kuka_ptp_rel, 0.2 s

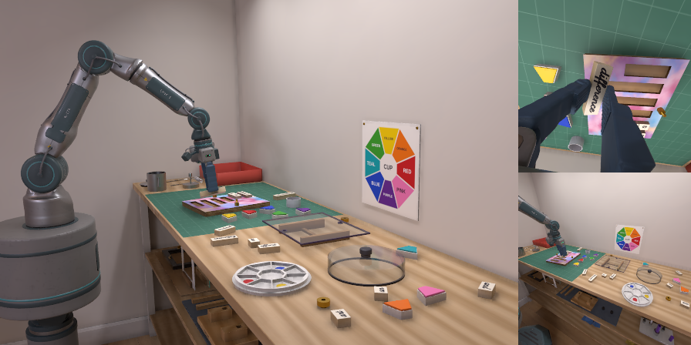R joints 18 22 107 1 43 -7, 548 -164 89, 13 -3 -99, 20 98 0, 24. Torso joints 56. Base. Camera -77 -1705 414, 46 87 -16, 88 -47 -3

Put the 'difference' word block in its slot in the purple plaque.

PTP_REL {A1 -3.15, A2 1.04, A3 -1.07, A4 0.67, A5 -3.58, A6 18.92}
GRIP(15.5)
